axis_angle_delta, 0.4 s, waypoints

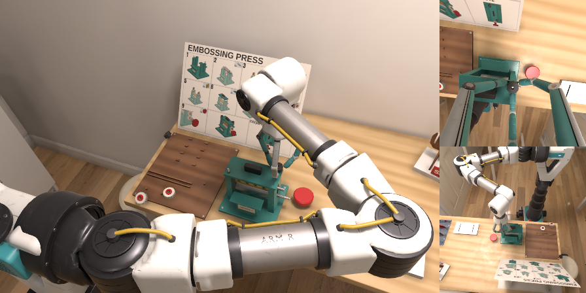R 472 -330 148, 0 0 -100, -42 -91 0, 31, tips 0 -22 200, 19 11 199, -19 11 200. Base. Camera -126 -468 936, 59 30 -75, 35 -93 -9

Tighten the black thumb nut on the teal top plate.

position: 0.0 0.0 0.3; rotation: -0.07 -0.12 0.99 0.1; gripper: 4.3; thumb: 0.0 -0.6 0.0; index: 0.6 0.3 0.0; middle: -0.5 0.3 0.0
base: 0.0 0.1 0.0
